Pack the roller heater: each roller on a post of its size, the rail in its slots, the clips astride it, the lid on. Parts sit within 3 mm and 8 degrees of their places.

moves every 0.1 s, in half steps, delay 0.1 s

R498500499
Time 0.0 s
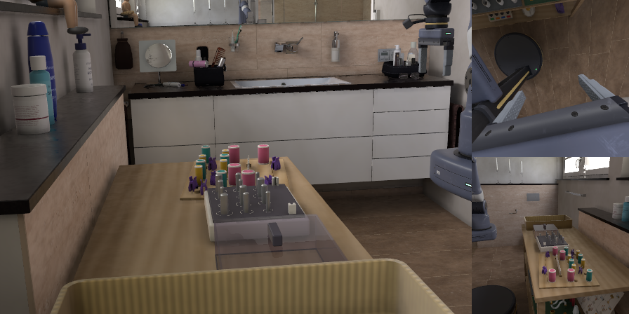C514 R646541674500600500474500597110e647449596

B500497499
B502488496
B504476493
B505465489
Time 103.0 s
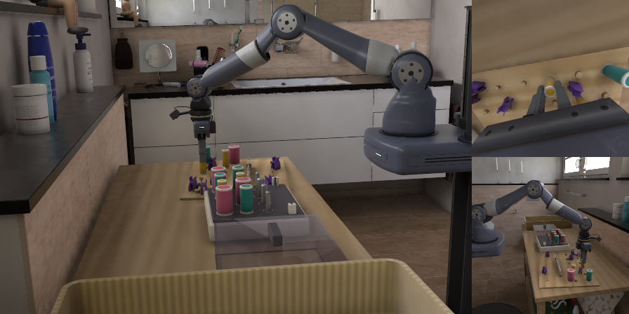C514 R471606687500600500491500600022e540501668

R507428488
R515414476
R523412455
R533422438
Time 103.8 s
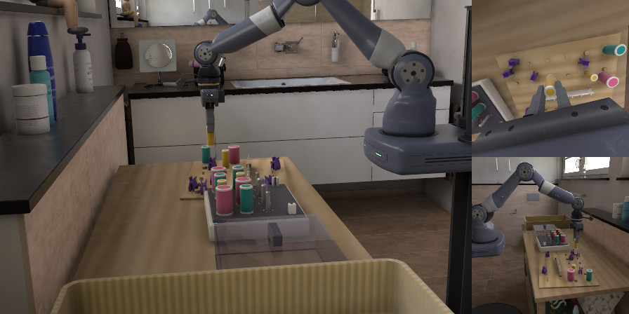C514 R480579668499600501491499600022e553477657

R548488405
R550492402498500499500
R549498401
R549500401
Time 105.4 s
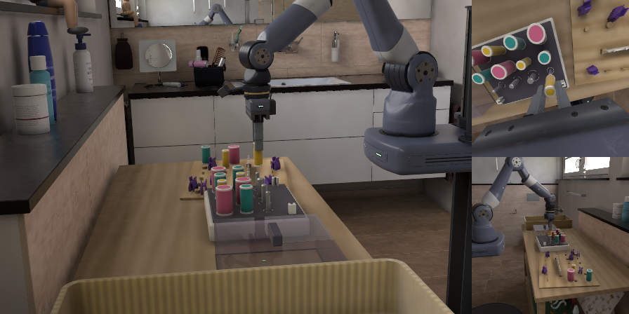C514 R512579601500600500491500600022e571464625

R501508503
hold
hold
hold
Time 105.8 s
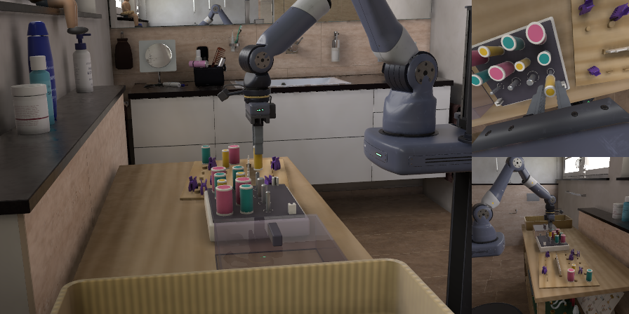C514 R512581601500600500491500600022e570465625

hold
hold
R501498503
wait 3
R501512503
R501526503
R502542501
R502552501
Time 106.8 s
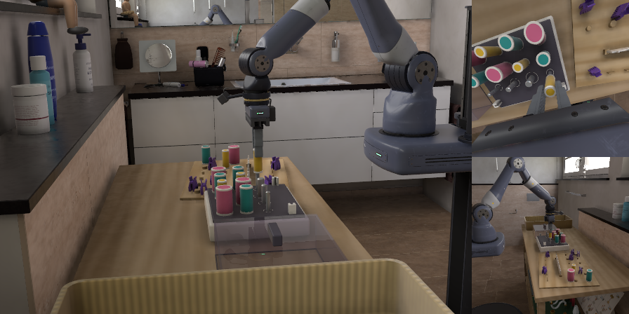C514 R512584602500600500491500600022e568466625

R502548501
R502534501
R502518501
hold
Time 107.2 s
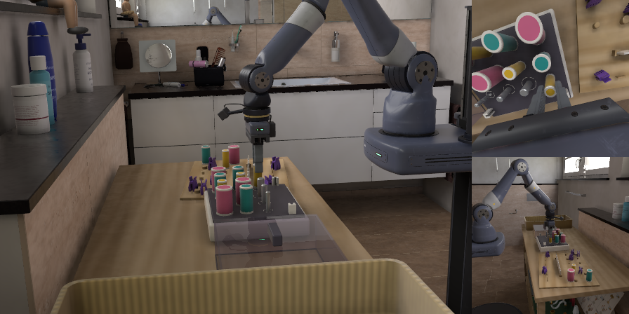C514 R512594602500600500491500600022e563471623

R503500502
hold
R503500502500500500510
R503500502500500500509
hold
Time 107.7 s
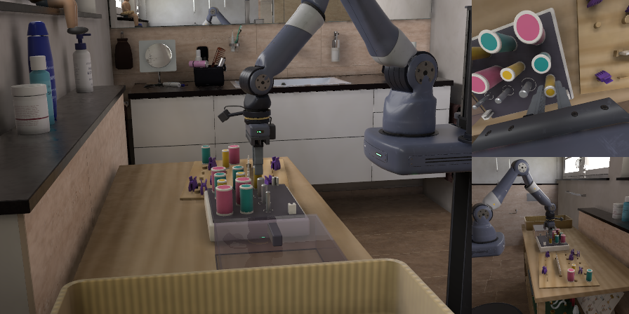C514 R512595602500600500491500600025e563471622

hold
hold
hold
R501478503
R500456504
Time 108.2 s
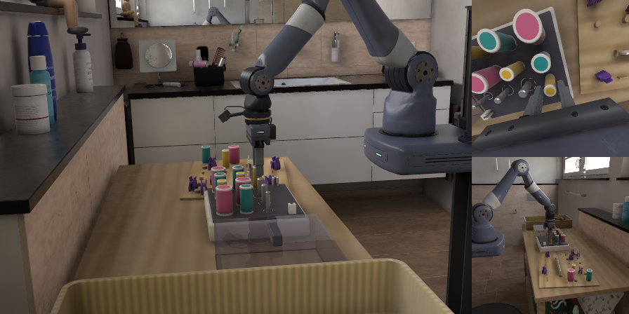C514 R512595602500600500491500600031e563471622

R498438515
R495432532500500500508
R488450563
R481472592
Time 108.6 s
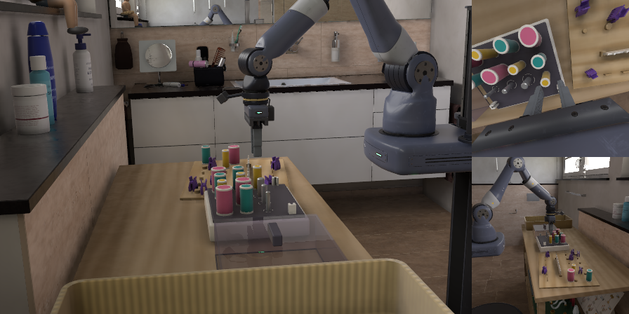C514 R511582606500600500491500600035e568465626

R479490604
R479494604
R478496606
R478496606
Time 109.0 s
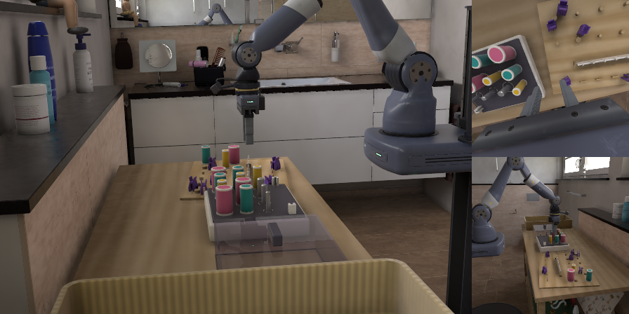C514 R506579629500600500491500600039e568463637

R479498604
R478498606
R478498606
R478500606
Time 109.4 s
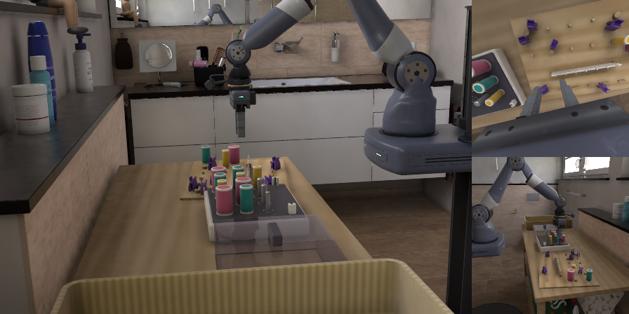C514 R501579651500600500491500600039e565465648

R479502604
R479506604
R480510602
R479514604
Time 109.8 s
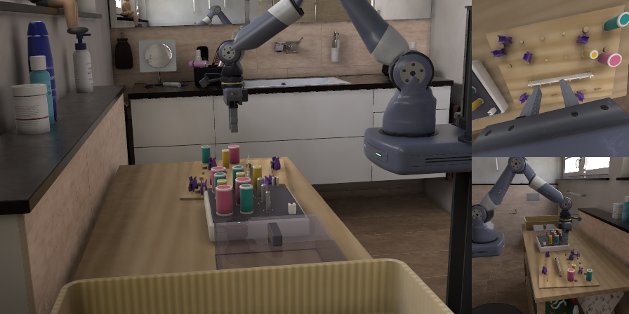C514 R496580674500600500491500600039e562469658

R479522604
R479530600
R482544583
R486554564
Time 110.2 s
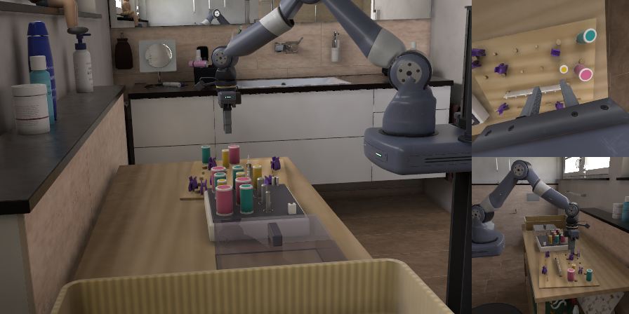C514 R491586696500600500491500600039e557477670

R492550540
R498538518
R501524503
R502516501
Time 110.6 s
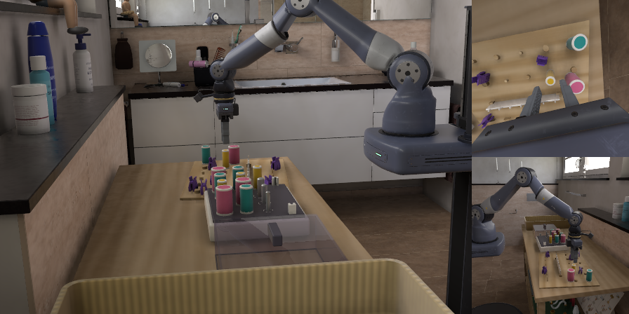C514 R489596703500600500491500600039e552486677

R500510500
R501510498
hold
R503502499
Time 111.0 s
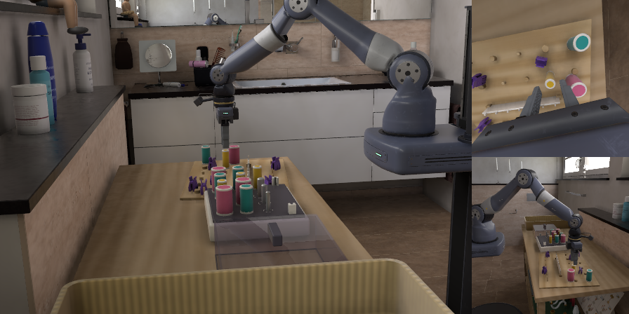C514 R489599703500600500491500600039e551488677

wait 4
R501498498
R502498497
hold
hold
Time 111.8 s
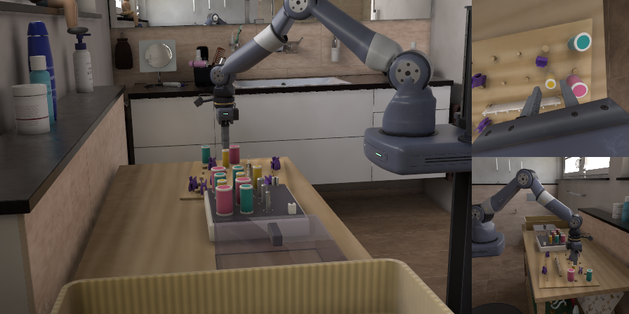C514 R489599703500600500491500600039e551488677

hold
R502500501
R502506501
R500510500
R501510498
R501508498
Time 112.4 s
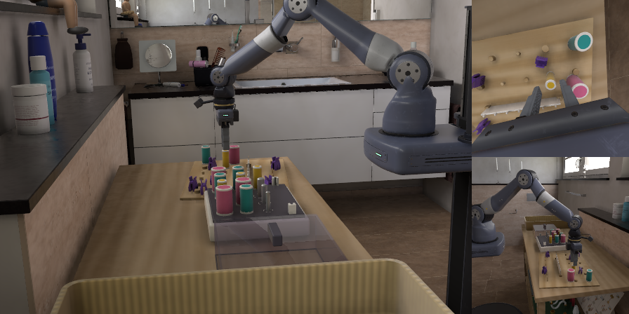C514 R489600703500600500491500600039e550489677

R503508499
R502510501
R502512501
R501510498
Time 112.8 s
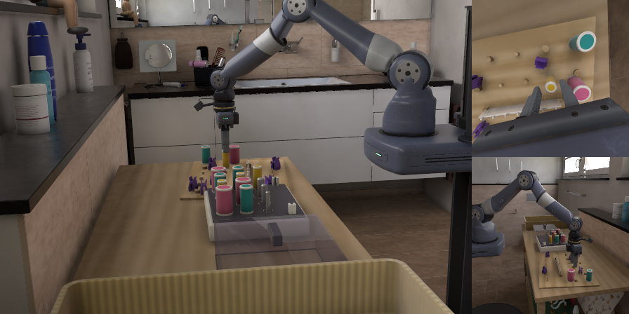C514 R489603703500600500491500600039e549490677

R501510498
R503510499
R502508501
hold
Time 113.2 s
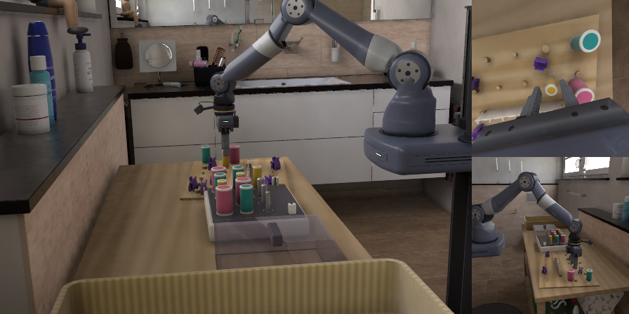C514 R489605703500600500491500600039e549491678

hold
R503498499500500500478
hold
hold
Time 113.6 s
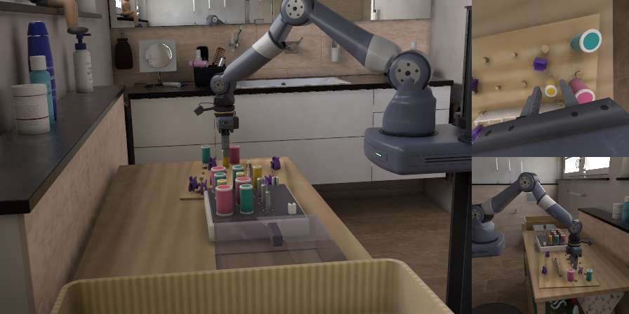C514 R489606703500600500491500600034e548492678

hold
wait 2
R500498500500500500494
hold
hold
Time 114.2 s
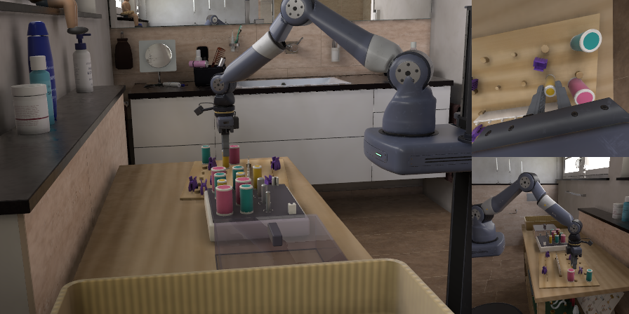C514 R489606703500600500491500600022e548492678

R503498499
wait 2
R503478499
R502454497
R504428486
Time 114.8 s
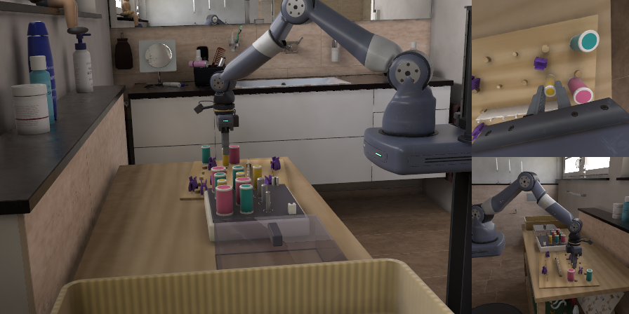C514 R489603703500600500491500600022e549491678

R507412469
R512412446
R516424428
R519442411
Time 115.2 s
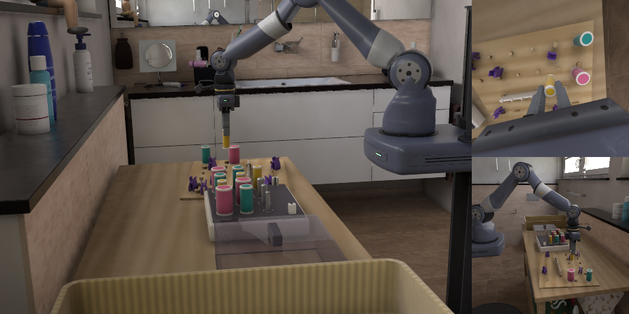C514 R491586695500600500491500600022e555479672

R519454399
R521470396
R521480393
R522490391
